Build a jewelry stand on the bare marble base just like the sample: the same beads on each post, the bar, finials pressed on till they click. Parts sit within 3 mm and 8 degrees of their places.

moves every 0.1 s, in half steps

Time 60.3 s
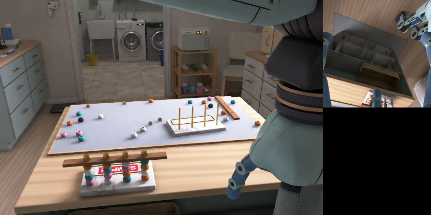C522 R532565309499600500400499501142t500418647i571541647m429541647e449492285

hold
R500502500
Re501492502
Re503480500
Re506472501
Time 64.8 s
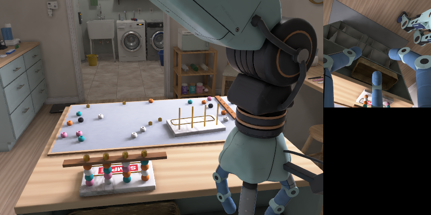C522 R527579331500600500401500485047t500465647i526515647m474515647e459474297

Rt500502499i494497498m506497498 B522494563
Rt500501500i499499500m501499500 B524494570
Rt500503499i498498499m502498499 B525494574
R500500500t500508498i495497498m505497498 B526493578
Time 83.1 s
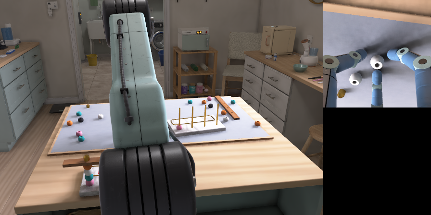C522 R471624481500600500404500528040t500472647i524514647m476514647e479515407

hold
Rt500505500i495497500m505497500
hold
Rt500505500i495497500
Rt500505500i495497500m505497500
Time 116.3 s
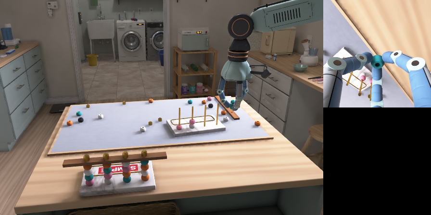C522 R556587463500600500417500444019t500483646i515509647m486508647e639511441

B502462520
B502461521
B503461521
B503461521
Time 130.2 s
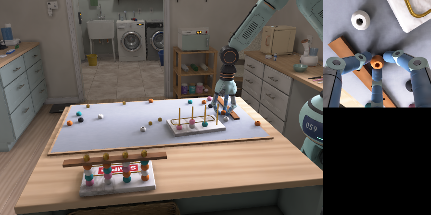C522 R566624532500600500437500578022t500482647i517510647m484509647e622494526

Rt500505500i495497500m505497500
Rt500503499i497498498m504498498
Rt500505497i493496496m508496495
hold
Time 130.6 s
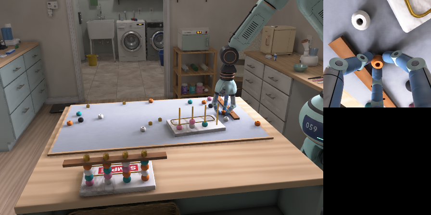C522 R566624532500600500437500578019t500483647i516509647m485509647e622494526

Rm507496496
R500490497500498500500
R498474494500496500500
R494456482500492500500
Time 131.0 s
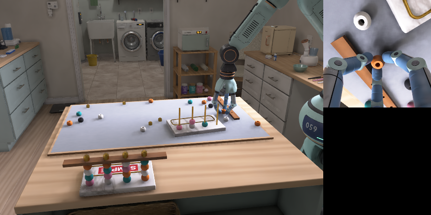C522 R566621531500600500436500577018t500483647i516509647m486508647e623493525

R485444466500484500500
R479442451500474500500
R474444439500468500500
R472446436500466500500
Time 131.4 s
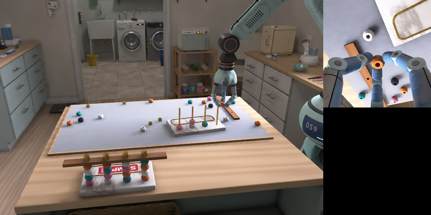C522 R562609521499600500424499565018t500483647i516509647m486508647e628489521

R472446433499464498500
R472448433499462498500
R472448436500464500500
R474452441500468500500
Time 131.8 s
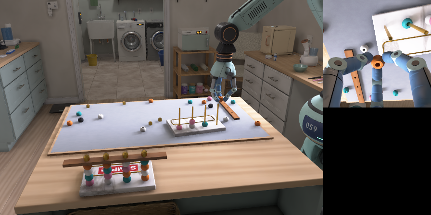C522 R556597507500600501409500541018t500483647i516509647m486508647e629488515

R480462452500474500500
R485476468500482500500
R493490488
R499498498
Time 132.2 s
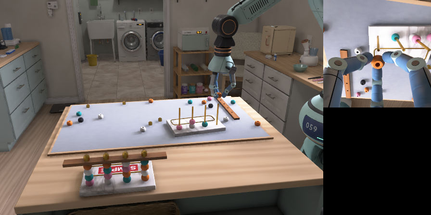C522 R553591500500600501404500528018t500483647i516509647m486508647e629489512

R500500500
hold
R499506498496500501500
R499516496492500499500
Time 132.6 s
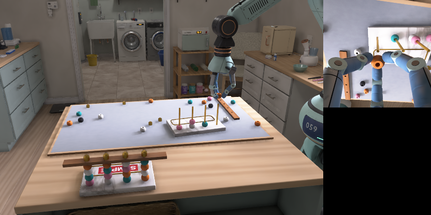C522 R553592499500600498404500528018t500483647i516509647m486508647e629489513

R499522496492500499500
R499522498
R500516500
R502512499m506496498
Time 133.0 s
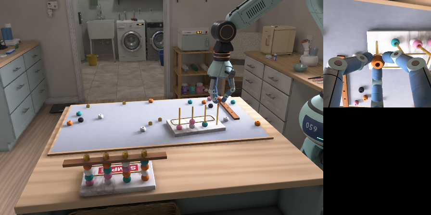C522 R552596499500600496404501528018t500483647i516509647m486508647e627490513

R502512499
R500514500
R498522501
R500536500
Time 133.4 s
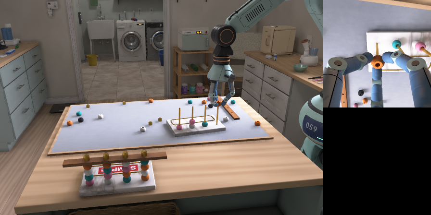C522 R553601499500600496404501528019t500483647i515509647m485508647e626491513

R500544500
R500544500
R502544499
R502544499
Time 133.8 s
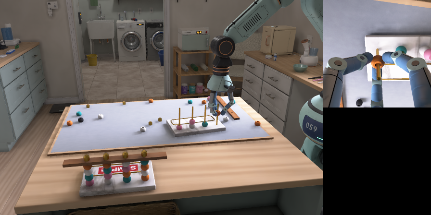C522 R553610499500600496404501528019t500483647i515509647m485508647e622495512

R500544500
R500544500
R500536500m507497496
R500522500
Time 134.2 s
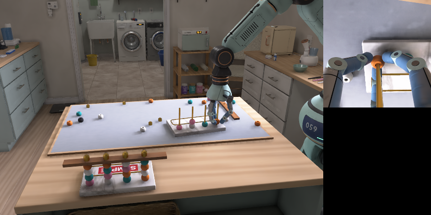C522 R553619499500600496404501528018t500484647i515509647m485508647e618499511

R502510499
R500504500
hold
R500500500
hold
Rt500502499i497498499m503498499
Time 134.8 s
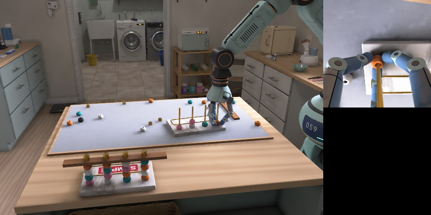C522 R553620499500600496404501528019t500484647i515509647m485508647e617500511

Rt500499500i499500500m501500500
Rt500498500i502501500m498501500
Rt500496500i504502500m496502500
Rt500490500i509505500m491506500
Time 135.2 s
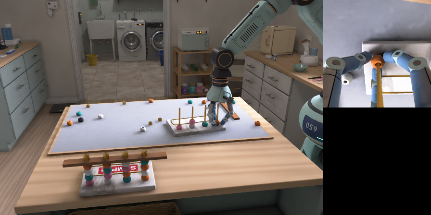C522 R553620499500600496404501528025t500480647i518511647m482510647e617500511

Ri507504500m492505500
hold
hold
hold
hold
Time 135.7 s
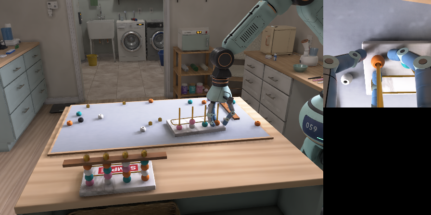C522 R553620499500600496404501528040t500472647i524514647m476514647e617500511

R500486500503500500500
R500460500507500499500
R500434497507500499500
R500414497504500499500
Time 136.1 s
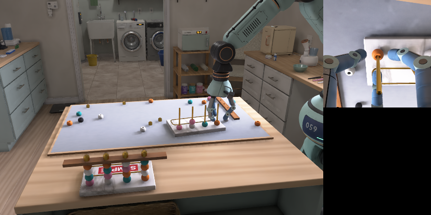C522 R553612498500600499404500528041t500472647i524514647m476514647e621496511

R504404505503498500500
R511404514502494499500
R526424533500484500500
R545454556500474500500
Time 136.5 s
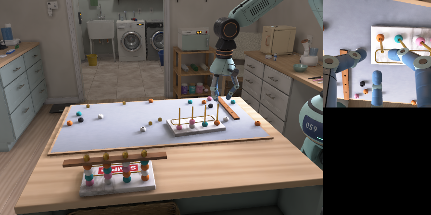C522 R555592502499600500403499522041t500472647i524514647m476514647e631487514

R551500564500472497500
R542548553500476497500
R526580536502482499500
R515590522502490499500
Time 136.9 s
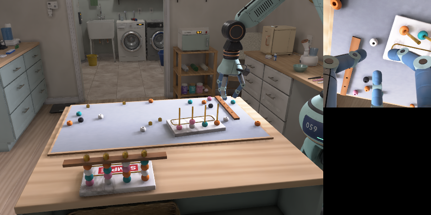C522 R565600513500600500400500504041t500472647i524514647m475514647e634485518

R507582509500496500500
R505564503
R501542502
R500518500
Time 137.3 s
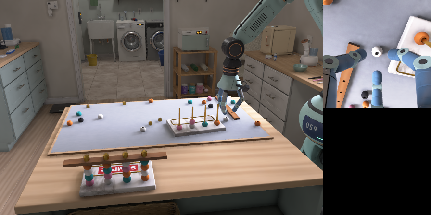C522 R566614515500600500400500502041t500472647i524514647m475514647e627490518

hold
hold
R500514503
R498528504501500502500
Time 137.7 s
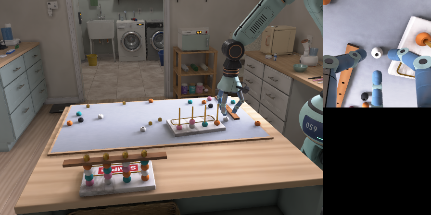C522 R566616515500600500400500502041t500472647i524514647m475514647e626491518

R500534503
R500532500
R500524500
R500516500
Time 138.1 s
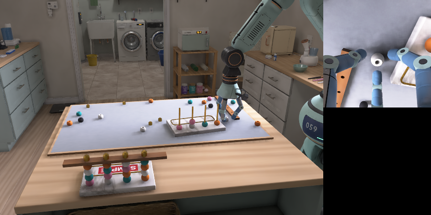C522 R566622515500600500400500502041t500472647i524514647m475514647e622494518

R500508500
hold
hold
Rt500506500i495497500m505497500
hold
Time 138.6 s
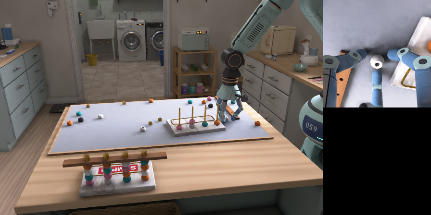C522 R566623515500600500400500502039t500473647i524514647m476514647e622494517

Rt500506500i495497500m505497500
Rt500506500i495497500m505497500
Rt500505500i495497500m505497500
Rt500505500i495497500m505497500
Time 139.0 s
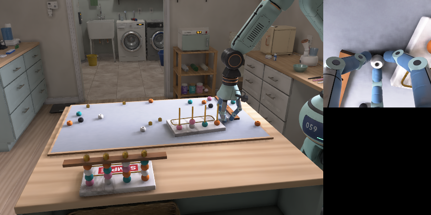C522 R566623515500600500400500502023t500482647i517510647m483510647e622494517

Rt500505500i495497500m505497500
Rt500501499i498499499m502499499
Rt500504498i494496497m506496497
Rt500505497i492495496m507496496
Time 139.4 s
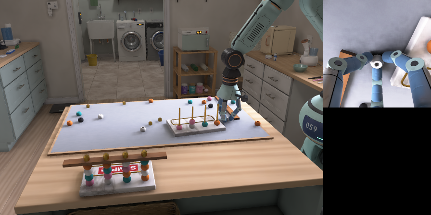C522 R566623515500600500400500502019t500483647i515509647m485509647e622494517

Ri493496496
hold
R500498500
R500484500
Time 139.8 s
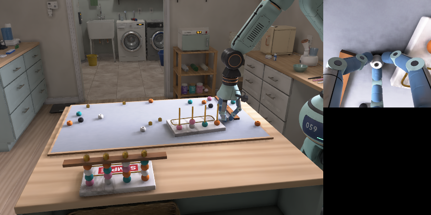C522 R566623515500600500400500502018t500483647i515508647m485509647e622494517

R500466500499500498500
R501446502
R500432500
R498418497500504500500
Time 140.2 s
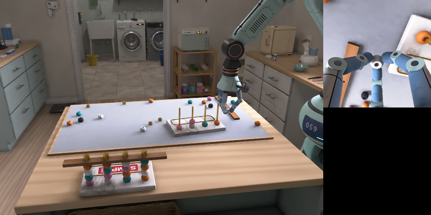C522 R566612515500600500400500502018t500483647i515509647m485509647e628489518

R493410491500508500500
R483410478500514500500
R473422466500518497500
R459452451500520497500
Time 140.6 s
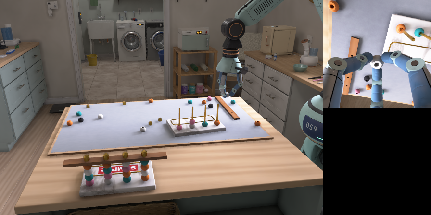C522 R562593511500600500401500512018t500483646i515509647m485509647e635484517

R450480443500522500500
R456498448500520500500
R469502461500516500500
R484502480498508501500
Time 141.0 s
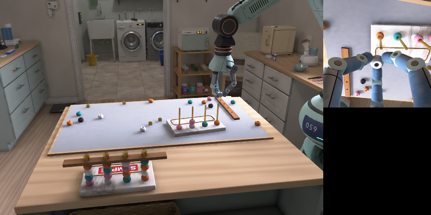C522 R553591500501600501404500527018t500483646i515509647m485509647e629489513

hold
R500500500
hold
R499504498
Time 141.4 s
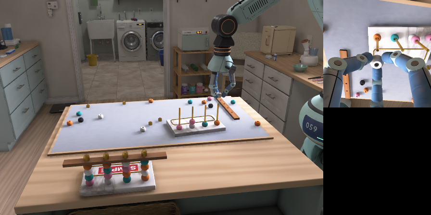C522 R552591499500600500404500527018t500483646i515509647m485509647e629489512

R499512496
R501520494
R499522496
R499518498
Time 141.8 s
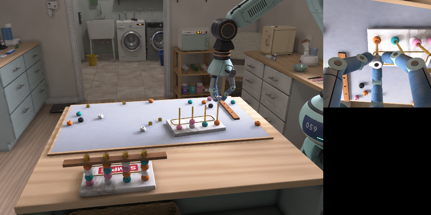C522 R552595498500600500404500527018t500483646i515509647m485509647e627490512

R500514500
R500512500
R500512500
R500516500
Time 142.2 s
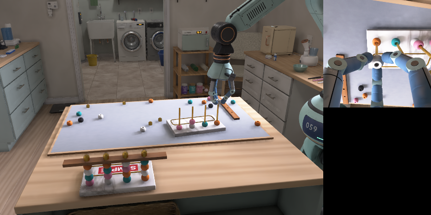C522 R552597498500600500404500527018t500483646i515509647m485509647e626491512

R500528500i495496498m506496497
R500542500
R500546500
R500546500
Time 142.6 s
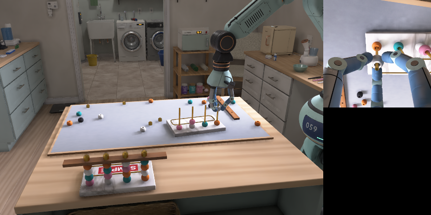C522 R552606498500600500404500527018t500483647i515508647m485509647e623494511

R500544500
R500542500
R500530500
R500518500
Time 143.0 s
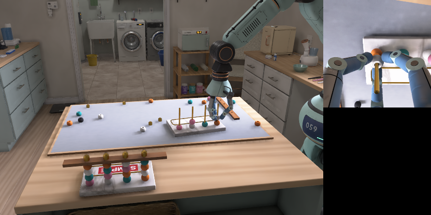C522 R552614498500600500404500527018t500483647i515508647m485509647e619498510

R500506500
hold
hold
R500500500t500503499i497498499m503498499
Rt500501500i499500500m501500500
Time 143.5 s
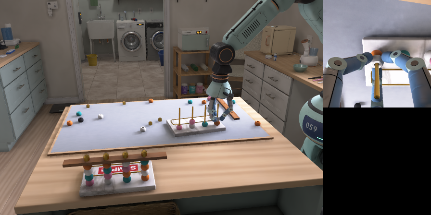C522 R552615498500600500404500527019t500483647i515508647m485509647e619498510

Rt500498500i502501500m498501500
Rt500496500i504502500m496502500
Rt500489499i509505499m491505499
Rt500490500
